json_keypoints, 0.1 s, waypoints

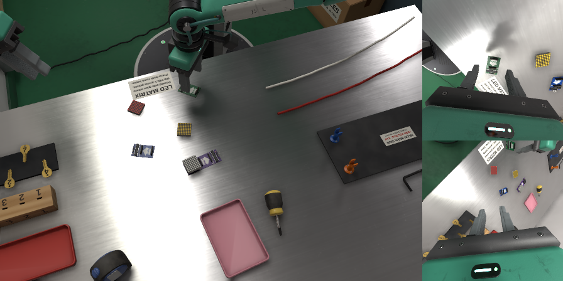R 691 -46 206, -9 53 -84, -14 83 54, 30. L 496 190 55, 1 0 -100, 100 -5 1, 56. Camera 1023 431 811, -44 -16 -88, -35 94 0
{"right": {"points": [702.0, -110.2, 306.6, 694.1, -67.0, 192.2, 687.3, -25.7, 219.1]}, "left": {"points": [495.3, 189.7, 175.2, 534.2, 187.9, 55.5, 458.0, 191.7, 55.0]}}

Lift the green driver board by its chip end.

{"right": {"points": [703.4, -109.8, 306.0, 694.5, -66.8, 191.6, 687.7, -25.5, 218.4]}, "left": {"points": [495.3, 189.7, 150.3, 534.1, 188.0, 30.5, 457.9, 191.7, 30.0]}}
